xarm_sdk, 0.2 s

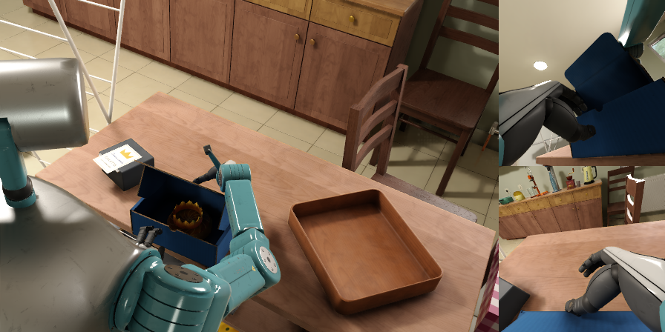R 660 18 855, 4 76 -65, 94 -25 -23, 61, tips 12 8 124, 21 84 125, 4 84 125. L 413 14 833, 94 16 -31, -23 -39 -89, 32, tips 15 -23 125, 21 -71 125, 4 -71 125. Base. Camera -259 -454 1778, 71 27 -65, 42 -90 9
right.set_servo_cartesian([659.8, 17.9, 854.8, -160.4, -46.5, 60.7])
right.set_gripper_position(538)
right.move_thumb(12.4, 8.4, 124.5)
right.move_index(21.1, 84.4, 125.0)
right.move_middle(4.1, 84.0, 125.4)
left.set_servo_cartesian([412.9, 13.9, 832.5, -108.9, -19.0, -74.0])
left.set_gripper_position(285)
left.move_thumb(15.0, -23.4, 124.5)
left.move_index(21.1, -70.6, 125.2)
left.move_middle(4.1, -70.6, 125.4)
base.move(0.0, 0.0, 0.0)

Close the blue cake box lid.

right.set_servo_cartesian([663.4, 16.8, 861.8, -153.2, -46.6, 55.0])
right.set_gripper_position(563)
right.move_thumb(11.8, 6.6, 124.5)
right.move_index(21.0, 84.6, 125.0)
right.move_middle(4.1, 84.2, 125.5)
left.set_servo_cartesian([426.3, 8.2, 811.8, -109.0, -19.0, -74.0])
left.set_gripper_position(288)
left.move_thumb(14.8, -22.7, 124.4)
left.move_index(20.9, -71.2, 125.1)
left.move_middle(4.1, -70.6, 125.3)
base.move(0.2, 0.2, 0.0)
